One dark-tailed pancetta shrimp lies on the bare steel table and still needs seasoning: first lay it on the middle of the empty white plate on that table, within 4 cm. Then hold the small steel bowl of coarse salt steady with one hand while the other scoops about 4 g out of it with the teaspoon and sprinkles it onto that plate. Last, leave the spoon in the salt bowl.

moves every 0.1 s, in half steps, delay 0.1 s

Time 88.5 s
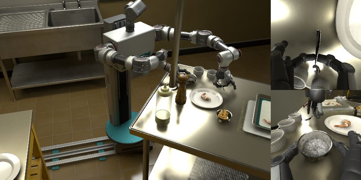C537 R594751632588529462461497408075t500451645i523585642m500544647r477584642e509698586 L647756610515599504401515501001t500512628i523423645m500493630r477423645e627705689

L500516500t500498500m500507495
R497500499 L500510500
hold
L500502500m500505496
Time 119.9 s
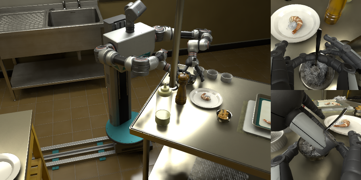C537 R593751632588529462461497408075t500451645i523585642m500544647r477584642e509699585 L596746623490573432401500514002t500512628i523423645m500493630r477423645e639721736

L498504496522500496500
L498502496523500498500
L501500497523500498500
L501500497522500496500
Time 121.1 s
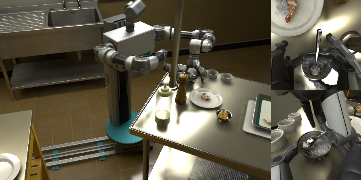C537 R593751632588529462461497408075t500451645i523585642m500544647r477584642e509698585 L596747622496598479401499514002t500512628i523423645m500493630r477423645e635709706

L499494494522500496500
L499492494521500497500
L499490494521500497500
L498484492518500496500
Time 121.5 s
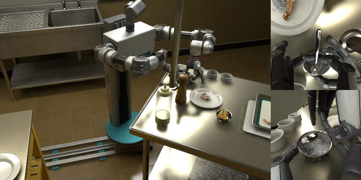C537 R593751632588529462461497408075t500451645i523585642m500544647r477584642e509698585 L596745621498600495401499513002t500512628i523423645m500493630r477423645e631705697

L498480490514500496500
L498482492510500498500e484472479
L499486494508500498500e488474488
Le493484494
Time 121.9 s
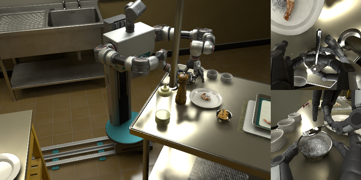C537 R593751632588529462461497408075t500451645i523585642m500544647r477584642e509699585 L595742620500600504401499513002t500512628i523423645m500493630r477423645e628700692

hold
hold
hold
hold
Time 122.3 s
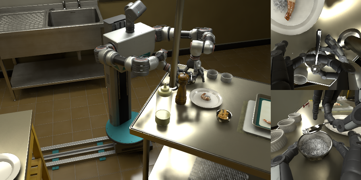C537 R593751632588529462461497408075t500451645i523585642m500544647r477584642e509699585 L595741620500600504401499513002t500512628i523423645m500493630r477423645e627699692

hold
hold
hold
hold
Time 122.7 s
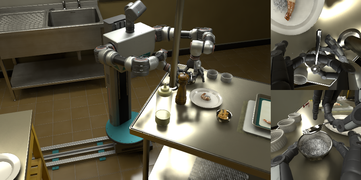C537 R593751632588529462461497408075t500451645i523585642m500544647r477584642e509699585 L595741620500600504401499513002t500512628i523423645m500493630r477423645e627699692

hold
hold
hold
hold
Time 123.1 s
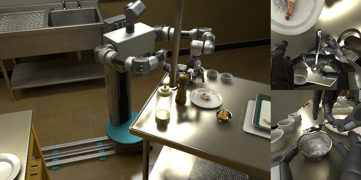C537 R593751632588529462461497408075t500451645i523585642m500544647r477584642e509699585 L595741620500600504401499513002t500512628i523423645m500493630r477423645e627699692

hold
hold
hold
hold
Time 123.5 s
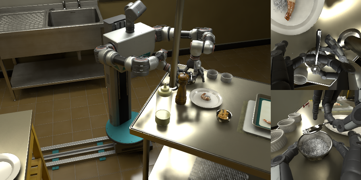C537 R593751632588529462461497408075t500451645i523585642m500544647r477584642e509699585 L595741620500600504401499513002t500512628i523423645m500493630r477423645e627699692

L499498498
L500496496498500501500
L505494487496504500500
L508494474494506501500
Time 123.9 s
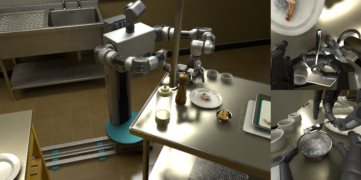C537 R593751632588529462461497408075t500451645i523585642m500544647r477584642e509699585 L596740618500600503401499514002t500512628i523423645m500493630r477423645e627699692

L509494458492510502500
L511496444489514501500
L516498431486518502500
L519500423484520503500
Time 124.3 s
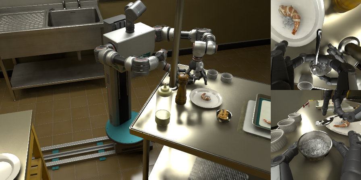C537 R593751632588529462461497408075t500451645i523585642m500544647r477584642e509699585 L599740606498600495403499524002t500512628i523423645m500493630r477423645e624699686

L519500418482522504500
L519500418482522504500
L519500418483522506500
L519500418481520507500
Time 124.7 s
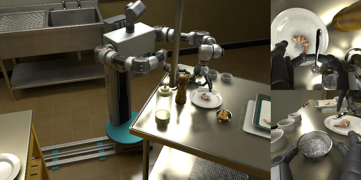C537 R593751632588529462461497408075t500451645i523585642m500544647r477584642e509699585 L603739588492598484408499540002t500512628i523423645m500493630r477423645e618701677

L518500425481518507500
L516500435481516507500
L514498449479512507500
L510496464478510510500
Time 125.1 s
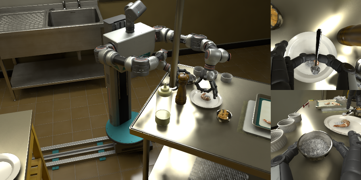C537 R593751632588529462461497408075t500451645i523585642m500544647r477584642e509699585 L606739574484595473414500551002t500512628i523423645m500493630r477423645e613704671

L507494481477506513500
L506494495475502514500
L505494502474500515500
L504494505476500515500
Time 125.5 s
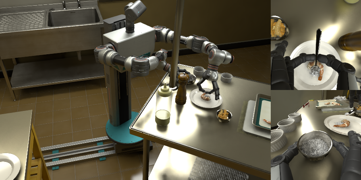C537 R593751632588529462461497408075t500451645i523585642m500544647r477584642e509699585 L607738571474587457415501553002t500512628i523423645m500493630r477423645e618710676

L502494504478500515500
L502494504479500512500
L502496504483500510500
L502496504485500511500
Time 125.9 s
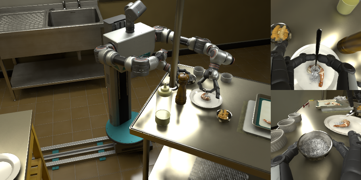C537 R593751632588529462461497408075t500451645i523585642m500544647r477584642e509699585 L607737572467577445415502553002t500512628i523423645m500493630r477423645e624717683

L504496503485500511500
L502498504485500509500
L503498505485500509500
L503496505485500509500
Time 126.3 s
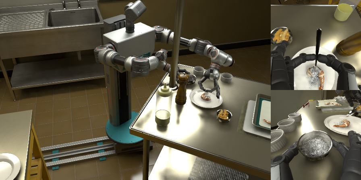C537 R593751632588529462461497408075t500451645i523585642m500544647r477584642e509699585 L608736573462567437415501553002t500512628i523423645m500493630r477423645e626723688

L504496503485500509500
L502498504486500509500
L502498504485500509500
L504498505485500509500
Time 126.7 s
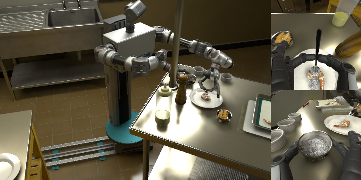C537 R593751632588529462461497408075t500451645i523585642m500544647r477584642e509699585 L608735573458557430415502553002t500512628i523423645m500493630r477423645e628729692

L503496505483500510500
L503496505484500512500
L505496506484500512500
L505496506481500511500
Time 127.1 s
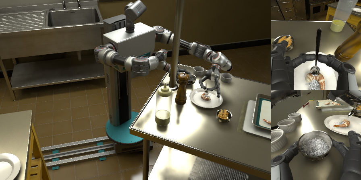C537 R593751632588529462461497408075t500451645i523585642m500544647r477584642e509699585 L609733574453544423415501552002t500512628i523423645m500493630r477423645e628736697

L503496505483500510500
L503496505486500509500
L502498504490500507500
L501500502494500505500
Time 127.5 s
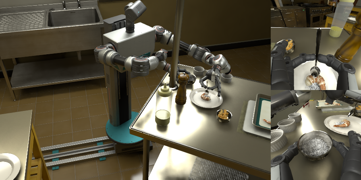C537 R593751632588529462461497408075t500451645i523585642m500544647r477584642e509699585 L610733575451533419415501552002t500512628i523423645m500493630r477423645e628743699

hold
hold
L498500501
hold
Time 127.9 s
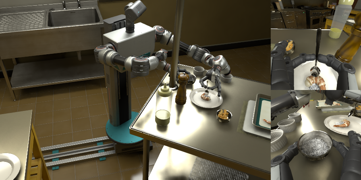C537 R593751632588529462461497408075t500451645i523585642m500544647r477584642e509699585 L610732575451531419415501552002t500512628i523423645m500493630r477423645e627744700

hold
L499494503
L497488508504498498500
L493486523508490494500
L488490541514484491500
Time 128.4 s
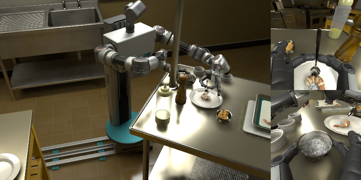C537 R593751632588529462461497408075t500451645i523585642m500544647r477584642e509699585 L609731577452533419414501551002t500512628i523423645m500493630r477423645e629741702

L483496554520478491500
L482502561524476491500
L480504562524476491500
L480506560525476493500e519436544
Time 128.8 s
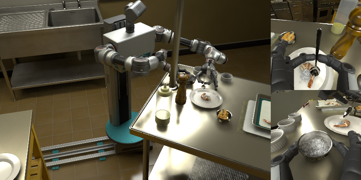C537 R593751632588529462461497408075t500451645i523585642m500544647r477584642e509699585 L606731589469548418407501536002t500512628i523423645m500493630r477423645e636730715

L480506560526474494500
L480506562526474494500
L482508561527474496500
L483504559528476498500
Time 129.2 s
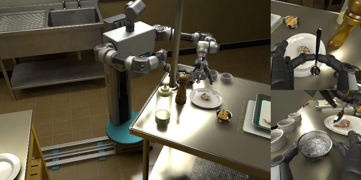C537 R593751632588529462461497408075t500451645i523585642m500544647r477584642e509698585 L602733602488564424401501517002t500512628i523423645m500493630r477423645e638718721

L483504559528476498500
L482508557526476499500
L484516547519480502500
L489524538512488501500
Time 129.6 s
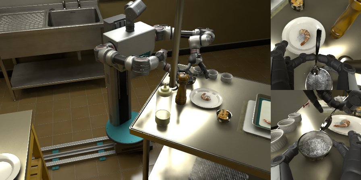C537 R593751632588529462461497408075t500451645i523585642m500544647r477584642e509698585 L599735615501576435400500498002t500512628i523423645m500493630r477423645e638712722

L493534528504494500500
L496540520498498501500
L498536514500500500500
L499528512503502501500
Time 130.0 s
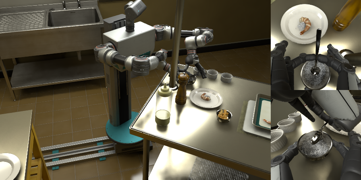C537 R593751632588529462461497408075t500451645i523585642m500544647r477584642e509698585 L598742621504577437400500494002t500512628i523423645m500493630r477423645e639715726

L499522507504502500500
L500518504507500501500
L499512503507500501500
L499508503504500500500
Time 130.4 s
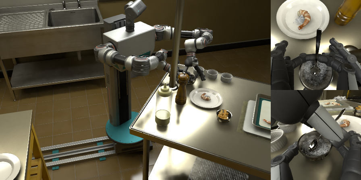C537 R593751632588529462461497408075t500451645i523585642m500544647r477584642e509698585 L597747622503580440400499494002t500512628i523423645m500493630r477423645e639716726

hold
hold
hold
hold
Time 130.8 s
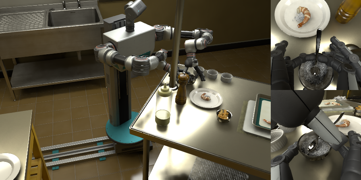C537 R593751632588529462461497408075t500451645i523585642m500544647r477584642e509698585 L597748622503581441400500494002t500512628i523423645m500493630r477423645e639716726

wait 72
Lt500498499m500504498
Lt500499500m500501500
Lt500501500m500499500
Lt500502500m500499500
Lt500503500m500498499
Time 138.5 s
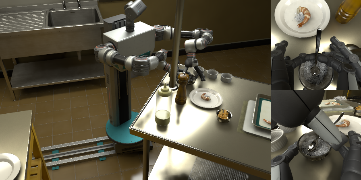C537 R593751632588529462461497408075t500451645i523585642m500544647r477584642e509698585 L597747622503581441400500494004t500513628i523423645m500491631r477423645e639716726

Lt500503500m500498499
Lt500506500i500494497m500492499r500494497
Li500486492m500492500r500487493
Li500481488r500486492
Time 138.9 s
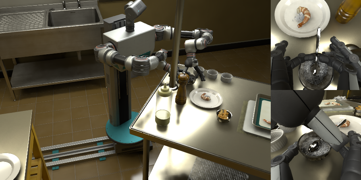C537 R593751632588529462461497408075t500451645i523585642m500544647r477584642e509698585 L597747622503581441400500494012t500517628i523420644m500487630r477420644e639716726

Lt500502501i500484490r500483490
Li500487491r500486490
Li500492494
Li500495496r500496496
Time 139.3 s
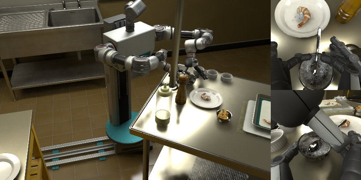C537 R593751632588529462461497408075t500451645i523585642m500544647r477584642e509698585 L597747622503581441400500494019t500520629i523401632m500483630r477401633e639716726

hold
Lr500496496
hold
hold
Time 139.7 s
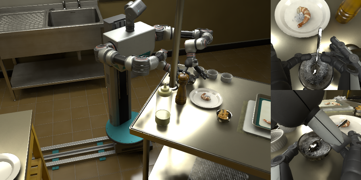C537 R593751632588529462461497408075t500451645i523585642m500544647r477584642e509698585 L597747622503581441400500494020t500520629i523397629m500482630r477403634e639716726

hold
L500498500r500496497
L501490502
L502480504
L504474505r500496496
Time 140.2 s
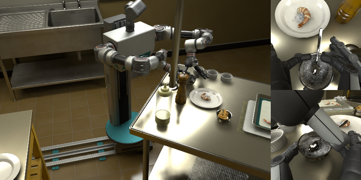C537 R593751632588529462461497408075t500451645i523585642m500544647r477584642e509698585 L597746623503581441400500494020t500520629i523397629m500482630r477401633e639715726

Rt500504500i500499500m500495499 L506466504t500503500m500496500r500496497
Rt500501500i500499500m500498500 L517454499t500509500m500491500
Rt500499500i500501500m500501500 L529442495t500510501m500490500
Rt500498500i500501500m500501500 L542434491e500470504
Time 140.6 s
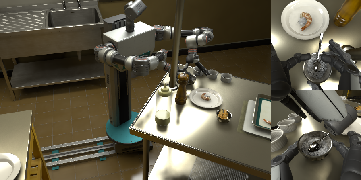C537 R593751632588529462461497408076t500451645i523584642m500545647r477584642e509698585 L600737623503581441400500494028t500524629i523397629m500478630r477398630e639712727

Rt500498500m500502500 L553430491t500504500e499470503
Rt500497500m500502500 L563430493e499472507
Rt500494500i500504498m500507500r500504498 L566436496e500478509
Rt500489500i500510493m500512500r500511493 L556450498
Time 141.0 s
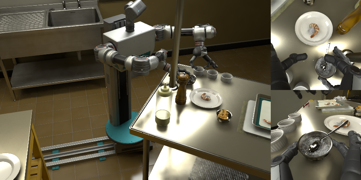C537 R593751632588529462461497408081t500448645i523586642m500547647r477584642e509698585 L612723621503581441400499495039t500529629i523397629m500472630r477397629e639706728

Rt500487500i500511492m500516500r500514491 L539466499
Ri500511491r500512491 L520484500
Ri500509493r500509493 L505494497
hold
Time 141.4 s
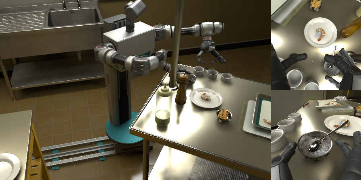C537 R593751632588529462461497408106t500438645i523596635m500561647r477597634e509698585 L619716621503581441400499495039t500529629i523397629m500472630r477397629e639704728

R500498500i500504497
R500492500
R501484502r500501499
R500472504
